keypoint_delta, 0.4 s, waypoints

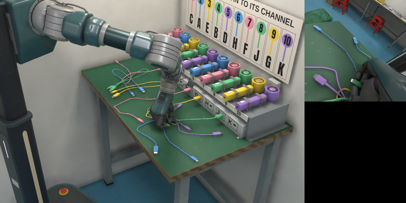R 62 896 1179, 19 98 -4, -62 8 -78, 7, tips 17 31 106, 18 62 107, 7 43 75, -10 40 66, -21 39 60. Base. Camera 892, 0 55 83, 100 0 0

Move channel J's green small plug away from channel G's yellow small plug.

R498503501496501495505500507t501505500i500494501m500500499r500500501l501500500 B500500499
